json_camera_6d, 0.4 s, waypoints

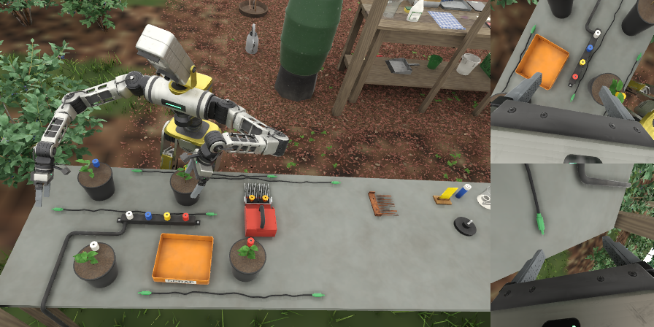R -841 146 1338, -17 97 18, 31 23 -92, 110. L -200 70 1196, -48 68 55, -28 -71 64, 110. Base. Camera 1295, 9 -64 -76
{"right": {"position": [-0.841, 0.146, 1.338], "rotation": [0.936, 0.104, 0.337, 0.307, 0.230, -0.924], "gripper": 0.110}, "left": {"position": [-0.200, 0.070, 1.196], "rotation": [-0.832, -0.149, -0.534, -0.283, -0.713, 0.641], "gripper": 0.110}, "base": [0.000, 0.000, 0.000]}

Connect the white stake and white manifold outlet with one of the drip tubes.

{"right": {"position": [-0.838, 0.149, 1.342], "rotation": [0.933, 0.129, 0.337, 0.284, 0.315, -0.906], "gripper": 0.061}, "left": {"position": [-0.196, 0.087, 1.227], "rotation": [-0.877, -0.120, -0.465, -0.247, -0.717, 0.652], "gripper": 0.061}, "base": [0.000, 0.000, 0.000]}
